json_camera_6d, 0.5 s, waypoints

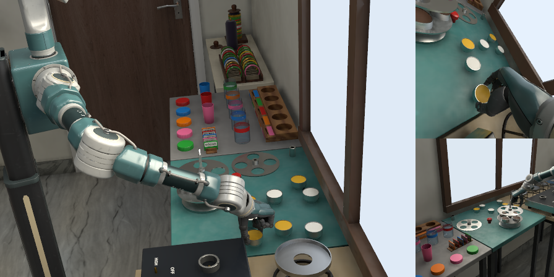R 125 258 1477, 9 89 46, 65 -40 65, 27, tips 15 17 124, 15 76 125, 7 43 69, -10 40 62, -21 39 56. Base. Camera 1745, -9 -89 -46
{"arm": {"position": [0.125, 0.258, 1.477], "rotation": [-0.758, -0.237, 0.607, 0.646, -0.399, 0.651], "gripper": 0.027, "thumb": [0.015, 0.017, 0.124], "index": [0.015, 0.076, 0.125], "middle": [0.007, 0.043, 0.069], "ring": [-0.010, 0.040, 0.062], "little": [-0.021, 0.039, 0.056]}, "base": [0.000, 0.000, 0.000]}

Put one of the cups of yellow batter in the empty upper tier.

{"arm": {"position": [0.081, 0.173, 1.490], "rotation": [-0.758, -0.237, 0.608, 0.646, -0.400, 0.650], "gripper": 0.013, "thumb": [0.016, 0.029, 0.122], "index": [0.016, 0.064, 0.123], "middle": [0.007, 0.044, 0.063], "ring": [-0.010, 0.040, 0.058], "little": [-0.021, 0.041, 0.051]}, "base": [0.000, 0.000, 0.000]}
